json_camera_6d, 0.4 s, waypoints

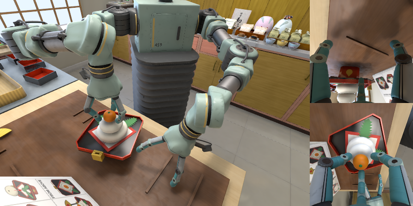R -145 38 494, -5 78 63, 90 -23 36, 53, tips 0 -34 146, 30 17 147, -30 17 146. L 26 179 504, -42 68 60, 37 73 -57, 142, tips 0 82 147, 71 -41 147, -71 -41 146. Base. Camera 515, 5 -77 -63
{"right": {"position": [-0.145, 0.038, 0.494], "rotation": [-0.425, -0.587, 0.689, 0.904, -0.233, 0.360], "gripper": 0.053, "thumb": [0.000, -0.034, 0.146], "index": [0.030, 0.017, 0.147], "middle": [-0.030, 0.017, 0.146]}, "left": {"position": [0.026, 0.179, 0.504], "rotation": [0.831, 0.020, 0.556, 0.367, 0.731, -0.575], "gripper": 0.142, "thumb": [0.000, 0.082, 0.147], "index": [0.071, -0.041, 0.147], "middle": [-0.071, -0.041, 0.146]}, "base": [0.000, 0.000, 0.000]}

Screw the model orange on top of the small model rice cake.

{"right": {"position": [-0.151, 0.039, 0.492], "rotation": [-0.433, -0.585, 0.686, 0.900, -0.237, 0.365], "gripper": 0.037, "thumb": [0.000, -0.025, 0.146], "index": [0.022, 0.013, 0.147], "middle": [-0.023, 0.013, 0.146]}, "left": {"position": [0.026, 0.179, 0.503], "rotation": [0.831, 0.020, 0.556, 0.367, 0.731, -0.575], "gripper": 0.141, "thumb": [0.000, 0.082, 0.147], "index": [0.071, -0.041, 0.147], "middle": [-0.071, -0.041, 0.147]}, "base": [0.000, 0.000, -0.001]}
